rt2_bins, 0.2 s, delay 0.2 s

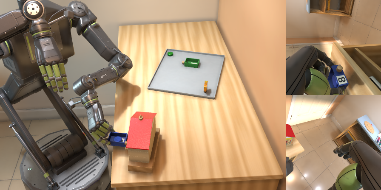R 473 -163 359, -1 0 -100, 94 -34 -1, 96, tips 15 -12 123, 21 106 124, 4 106 125, -13 107 122, -28 104 102. L 551 -50 61, 55 38 -75, -56 83 1, 29, tips 16 -17 124, 15 -76 125, 7 -45 63, -10 -43 56, -22 -42 51. Base. Camera 1353 -618 1000, -58 54 -61, 71 71 -4

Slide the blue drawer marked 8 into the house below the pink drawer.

0 128 128 128 128 128 128 0 128 128 128 128 128 128 128 128 128 128 128 128 128 128 128 128 128 128 128 128 128 219 128 128 128 128 128 128 128 128 128 128 128 128 128 128 128 128 128 128
